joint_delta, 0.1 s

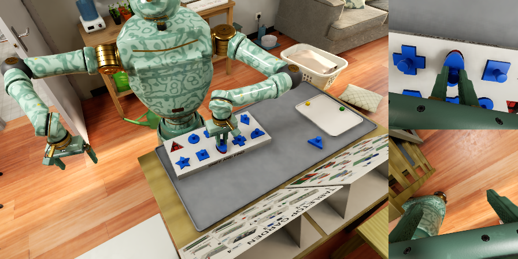R joints 151 74 -146 116 -110 91 -173, 439 -399 121, 0 0 -100, 1 -100 0, 110. L joints 89 42 -82 122 117 -115 125, 434 149 79, 0 0 -100, 13 -99 0, 17. Torso joints 217. Base. Camera 1004 6 789, -68 5 -73, 17 98 -9

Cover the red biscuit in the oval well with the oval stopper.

L501496496501498501511483 B500500500
